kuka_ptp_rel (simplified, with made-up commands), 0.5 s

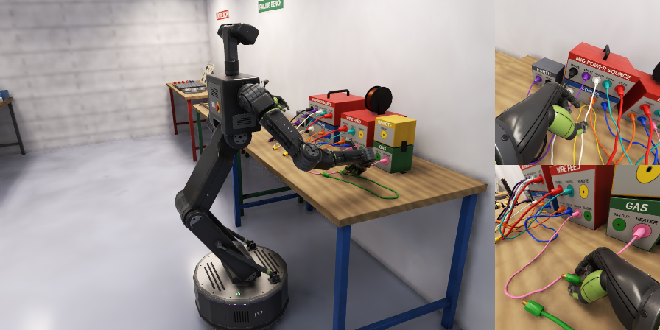R joints 26 43 -28 71 102 -66 -23, 474 -242 817, -33 59 -74, 88 48 -1, 15, tips 15 26 124, 15 69 125, 7 44 74, -9 40 66, -22 39 59. L joints -5 41 26 121 59 -65 55, 462 352 1017, 42 -66 -62, -85 -53 -1, 19, tips 15 -23 124, 15 -70 126, 6 -43 74, -10 -40 66, -21 -39 60. Torso joints 447. Base. Camera -497 -1579 1457, 32 88 -34, 93 -36 -5

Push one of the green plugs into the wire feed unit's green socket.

R: PTP_REL {A1 -0.22, A2 -0.09, A3 -0.05, A4 0.31, A5 -0.15, A6 0.28, A7 0.17}
R: GRIP(8.6)
R: SET_thumb({thumb_x -0.2, thumb_y 3.6, thumb_z 0.4})
R: SET_index({index_x 0.7, index_y -5.3, index_z 0.6})
L: GRIP(18.3)
